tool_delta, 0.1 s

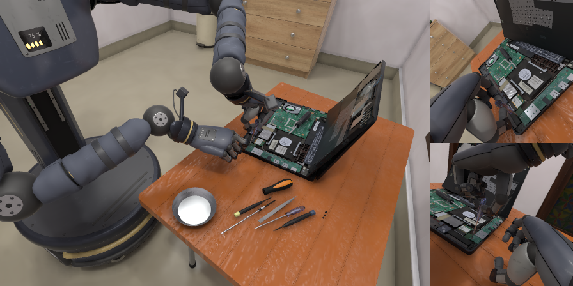R 64 458 467, 46 85 24, 87 -38 -32, 17, tips 17 25 106, 17 69 107, 6 44 74, -10 40 66, -21 40 59. L 125 415 524, 3 100 5, -71 6 -70, 1, tips 19 -34 107, 19 -55 108, 6 -45 63, -10 -43 56, -22 -42 51. Camera 1003, 2 68 74, 100 -3 0

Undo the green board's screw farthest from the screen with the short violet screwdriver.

R500500500500500500501t500500501i500500500m500500500r500500499l500500500 L499500502500497462499t502477486i505521483m500500500r500500500l500500500
